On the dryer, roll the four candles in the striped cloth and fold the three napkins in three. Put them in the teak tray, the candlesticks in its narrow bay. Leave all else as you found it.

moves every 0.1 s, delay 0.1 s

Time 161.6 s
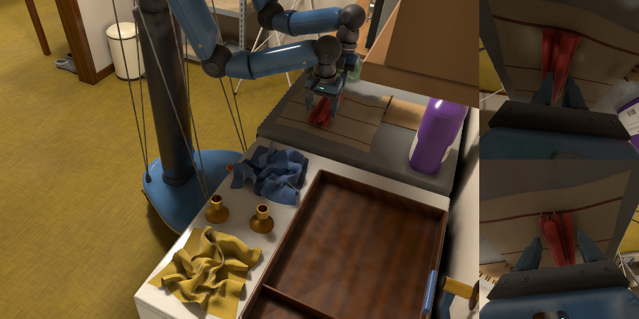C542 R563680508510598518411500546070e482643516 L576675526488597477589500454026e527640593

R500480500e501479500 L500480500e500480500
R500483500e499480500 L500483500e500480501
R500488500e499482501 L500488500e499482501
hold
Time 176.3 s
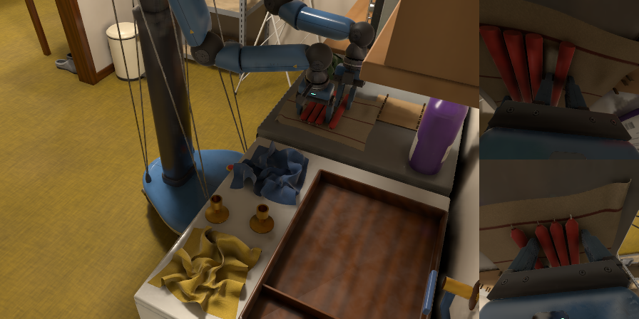C542 R559688510509598519411500545084e476634518 L584688522488596477588500453027e532625589

hold
R500500499500500500497
R500500499500500500496
hold
hold
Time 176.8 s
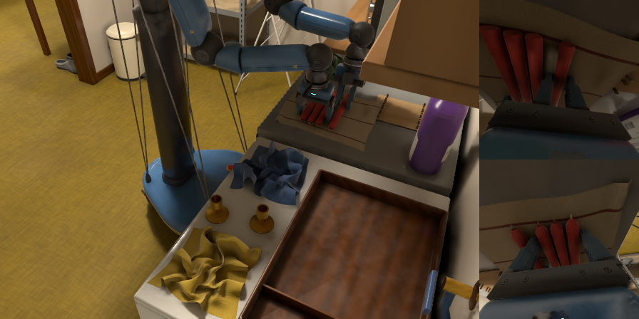C542 R559688510509598519411500545082e476634518 L584688522488596477589500453027e532625589

R500499500500500500497
hold
R500500500500500500497
hold
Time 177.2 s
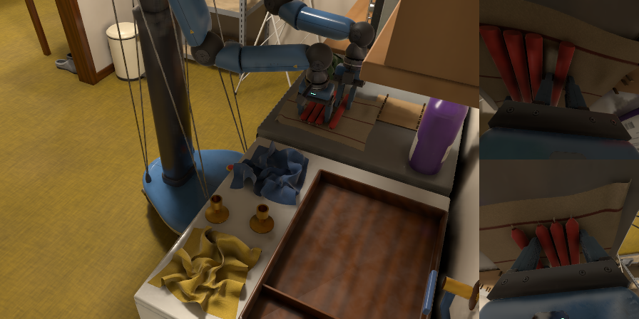C542 R559688510509598519411500545077e476634518 L584688522488596477589500453027e532625589

R500500500500500500497
hold
R500499501500500500497
hold
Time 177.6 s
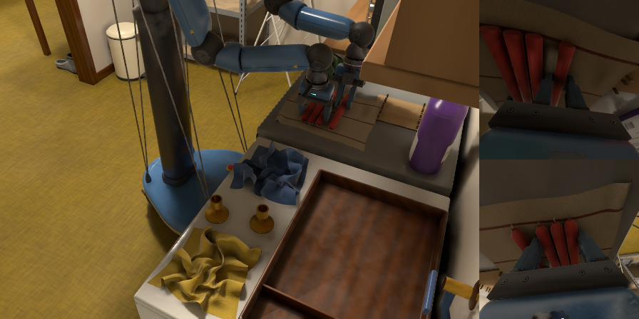C542 R559688510509598519411500545068e476634518 L584688522488596477589500453027e532625589

R499500500500500500497
hold
R500500500500500500497
hold
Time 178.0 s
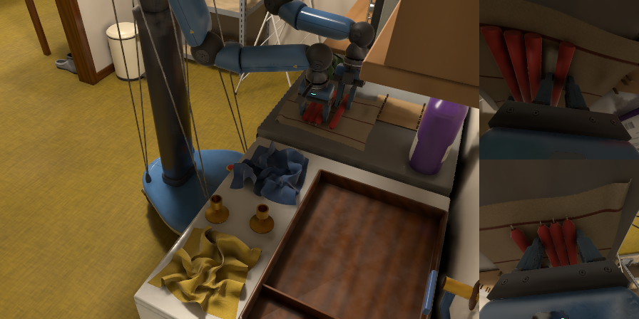C542 R559688510509598519411500545062e476634518 L584688522488596477589500453027e532625589

hold
hold
hold
R501500500
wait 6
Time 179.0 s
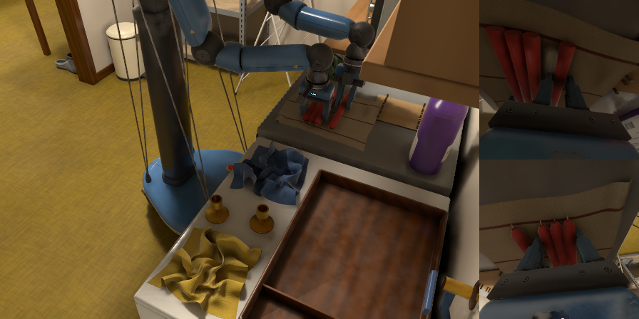C542 R559688510509598519411500545062e476634518 L584688522488596477589500453027e532625589

hold
hold
L499500500500500500496
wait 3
L500499501500500500496
hold
L500500500500500500496
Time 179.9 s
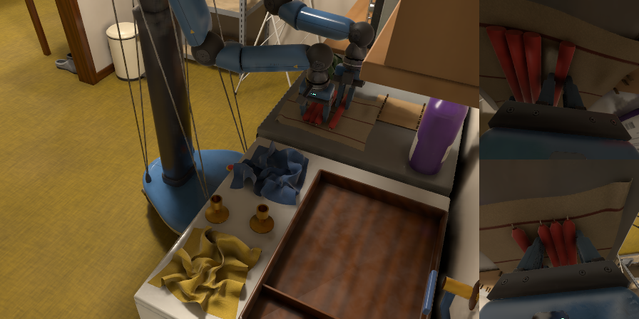C542 R559688510509598519411500545062e476634518 L584688522488597477589500453021e532625590

hold
hold
hold
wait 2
L501494501
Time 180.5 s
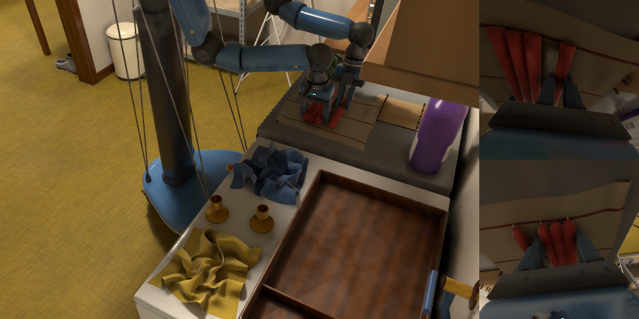C542 R559688510509598519411500545062e476634518 L584688522488596477589500453020e532625590

L502489503
L504487508
L507488514
L511490522
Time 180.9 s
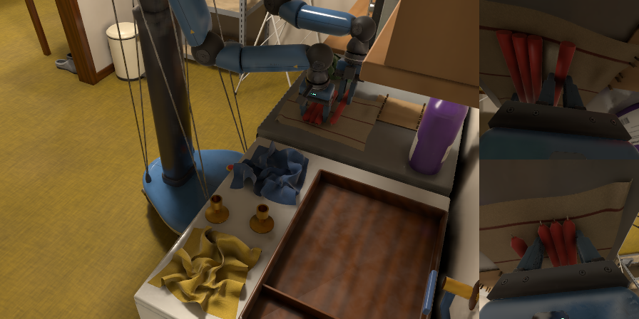C542 R559688510509598519411500545062e476634518 L585683524488597477588500453020e532626590

L514492527
L512494526
L507495523
L496496521
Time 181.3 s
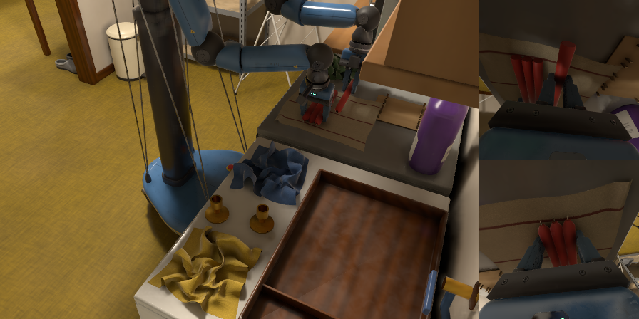C542 R559688510509598519411500545062e476634518 L590680535488596476588500453020e532627595

L487497520
L480498519
L477499517
L473501511
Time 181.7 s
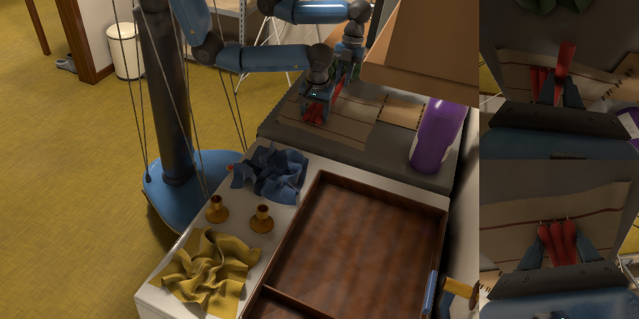C542 R559688510509598519411500545062e476634518 L584679544488597477589499454020e526631601

L472502504
L478502494
L484502485
L486502479
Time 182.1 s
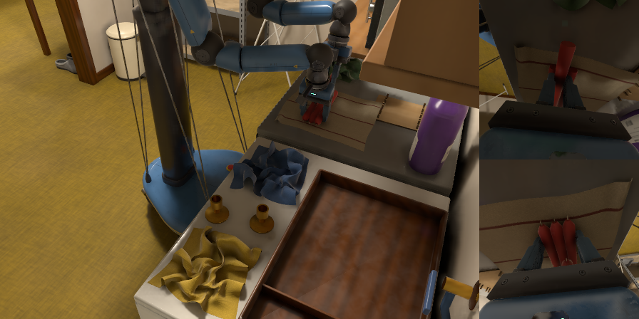C542 R559688510509598519411500545062e476634518 L574680544488597477589499454020e518635606

L487501476
L488501477
L490502481
L493502486
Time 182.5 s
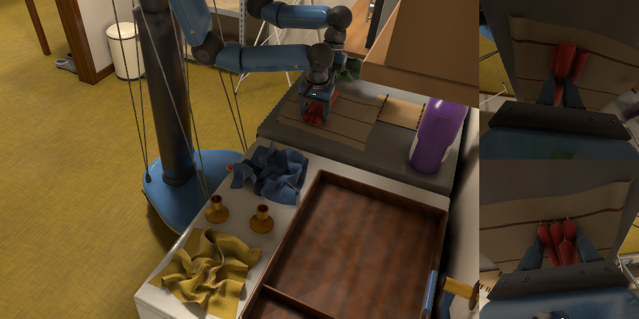C542 R559688510509598519411500545062e476634518 L568681534488597477589500453020e517634602

L496502491
hold
hold
hold
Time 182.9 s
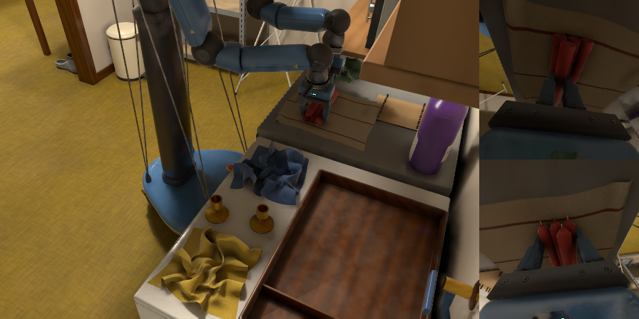C542 R559688510509598519411500545062e476634518 L567682531488597477589500453020e517634601

L499500500
L499501500
hold
L500502500
L500502500
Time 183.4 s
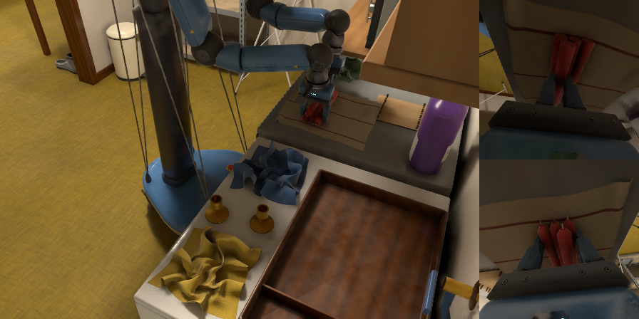C542 R559688510509598519411500545062e476634518 L567682531488597477589500453020e517634601

L500502500
hold
hold
hold
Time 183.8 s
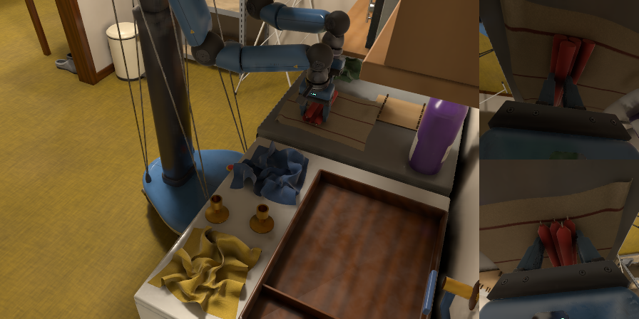C542 R559688510509598519411500545062e476634518 L567683531488597477589500453020e517634601

hold
L500500500500500500510
L500499500500500500507
hold
hold
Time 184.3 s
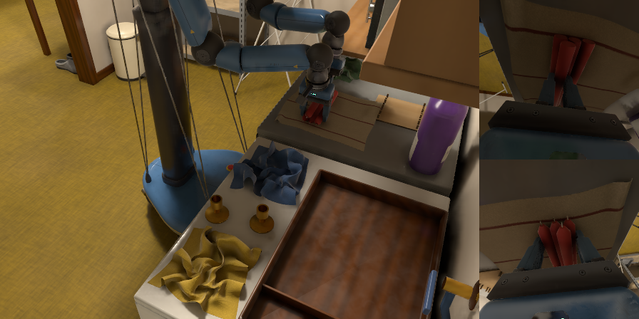C542 R559688510509598519411500545062e476634518 L567683531488597477589500454020e517634601

hold
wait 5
R500500500500500500510
hold
hold
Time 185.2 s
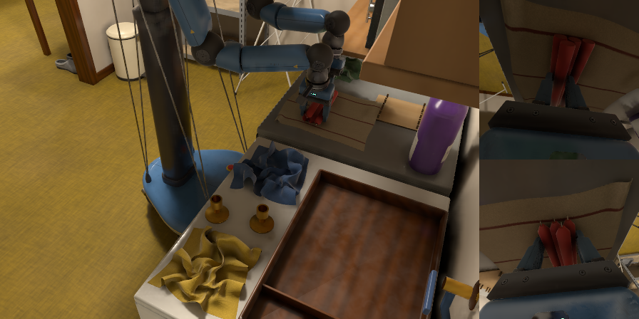C542 R559688510509598519411500545062e476634518 L567683531488597477589500453027e517634601

hold
hold
hold
hold
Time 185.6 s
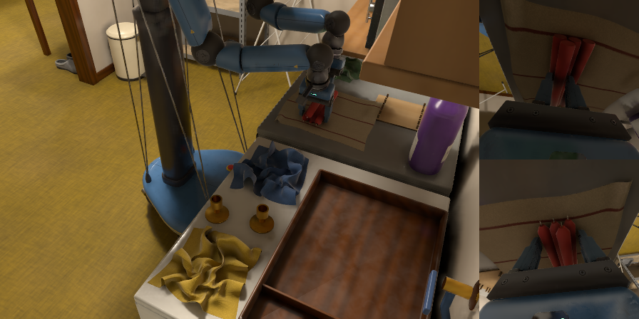C542 R559688510509598519411500545072e476634518 L567683531488597477589500453027e517634601

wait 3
R500493500 L500496500
R500486499 L500492501
R500481499 L500488501
R499478500 L500486501
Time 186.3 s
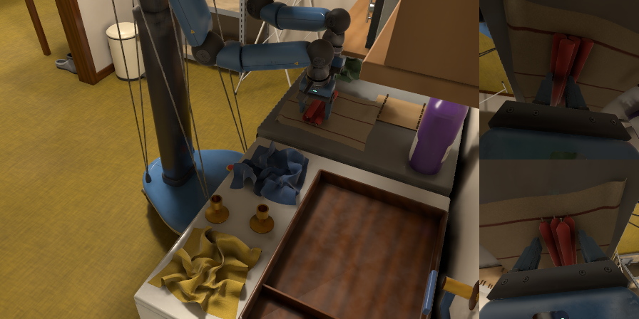C542 R559684510509598519411500545072e476634518 L567681531488597477589500454027e517634601

R499480500 L500488501
R498485499499500500500 L500491502501500500500
R494491498498500501500 L500494507502500499500
R488496497497500502500 L499497513504500498500
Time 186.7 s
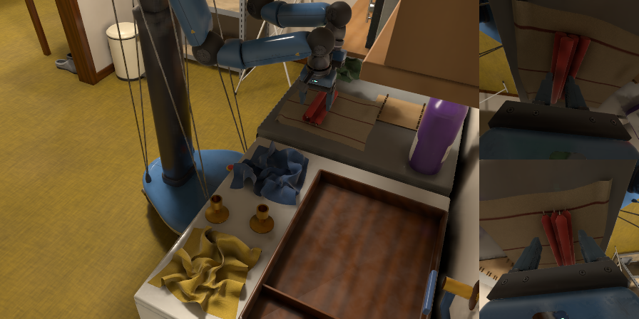C542 R558676509509598518411500545072e477634518 L567676532488597477589500454027e518634600

R481498497496500502500 L496499521505500498500
R475498497496500502500 L494499525505500498500
R474498497496500502500 L494499526505500497500
R474500497496500502500 L493500526505500497500
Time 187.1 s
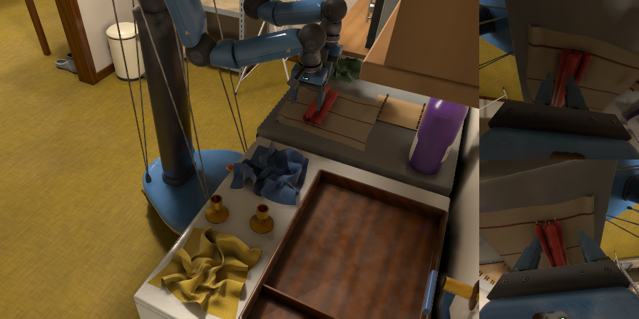C542 R549675508506599512411500545072e471635519 L565675541492598484589500454027e515635604

R477502498496500502500 L493502523505500498500
R479504499496500503500 L494504520505500498500
R480507499496500503500 L494507519506500497500
R481509499496500502500 L493510519506500497500
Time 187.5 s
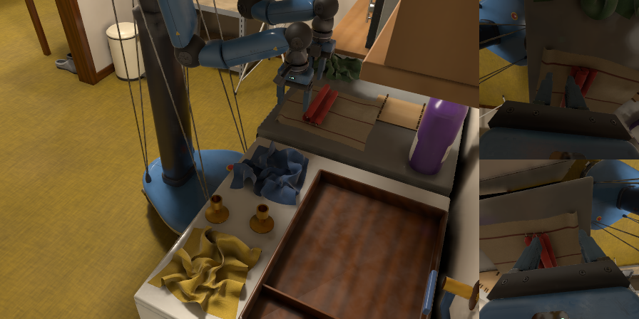C542 R539677507503600506411500546072e463637522 L562677551496600492589500454027e509637609

R482510500496500502500 L492510517505500498500
R485510500497500502500 L493509514504500498500
R489508500498500501500 L495507510503500498500
R493505500 L497506506
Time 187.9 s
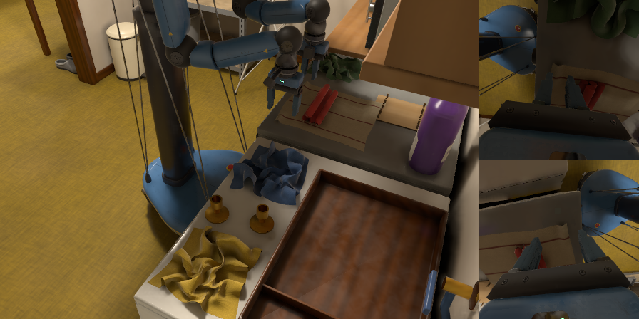C542 R532681507500600501411500546072e456638523 L559681558499600499589500454027e505638613

R497502500499500500500 L499503503
hold
hold
hold
R499501501500500500496 L499501500
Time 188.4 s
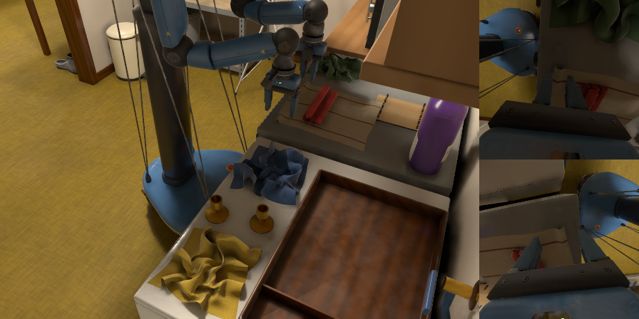C542 R531682507500600500411500546072e454638524 L559682559500600499589500454027e503638615

R499503501 L498503500
R499505501 L498505501
R498507502 L498506501
R498508502500500500496 L499507501
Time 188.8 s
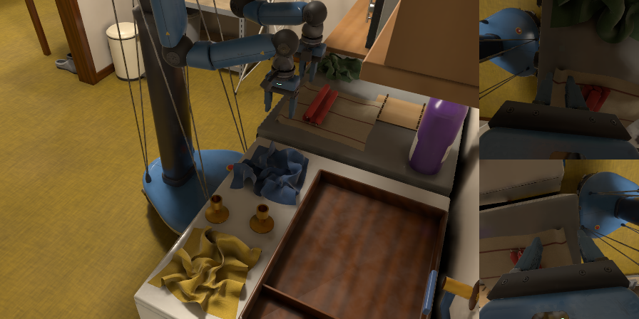C542 R531684507500600500411500546068e454638524 L558684559500600499589500454027e503638615

R499507501 L499508500
R500507501500500500496 L499508500
R500508500 L500508500
R500507500500500500496 L500507500
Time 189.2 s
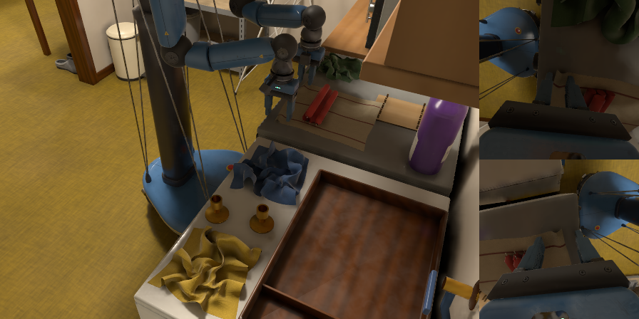C542 R530687508500600500411500546061e452639524 L558687559500600499589500454027e502638616

R500506500 L500506500
R500504500500500500496 L500504500
R500503500 L500502500
R500501500500500500496 L500501500
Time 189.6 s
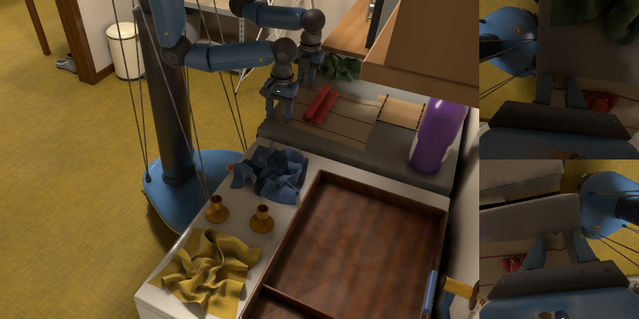C542 R530690508500600500411500546053e452639524 L558690559500600499589500454027e502638616

hold
R500501500500500500496
hold
R500500500500500500496
